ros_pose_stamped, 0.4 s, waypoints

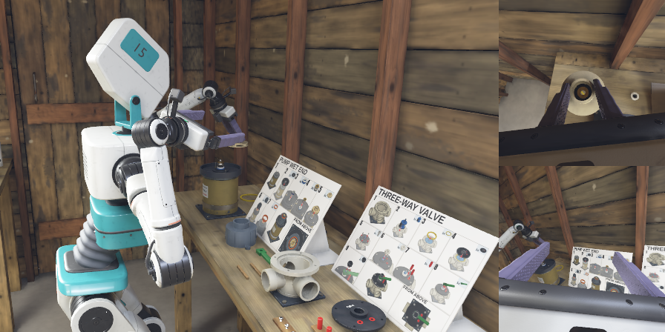R 250 -336 462, 82 56 -7, 51 -79 -33, 128. L 595 343 284, 55 12 -83, 21 -98 0, 47. Base. Camera -159 -1420 656, 40 88 -25, 91 -41 2
right_pose: {position: {x: 0.2499, y: -0.3364, z: 0.4618}, orientation: {x: -0.725, y: -0.095, z: -0.608, w: 0.308}}
right_gripper: {position: 0.1280}
left_pose: {position: {x: 0.5952, y: 0.3430, z: 0.2842}, orientation: {x: -0.951, y: -0.102, z: -0.290, w: 0.030}}
left_gripper: {position: 0.0466}
base: {forward: 0.0000, left: 0.0000, turn_left: 0.000}

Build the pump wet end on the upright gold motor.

right_pose: {position: {x: 0.2498, y: -0.3365, z: 0.4618}, orientation: {x: -0.725, y: -0.095, z: -0.608, w: 0.308}}
left_pose: {position: {x: 0.5097, y: 0.2598, z: 0.3152}, orientation: {x: -0.952, y: -0.102, z: -0.286, w: 0.028}}
left_gripper: {position: 0.0367}
